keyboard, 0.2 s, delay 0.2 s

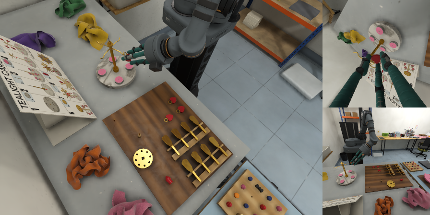R -88 542 502, -70 63 34, 54 78 -33, 33. Base. Camera 700, 7 89 45, 100 -8 0

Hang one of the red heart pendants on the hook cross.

> a2 f2 w1 x8
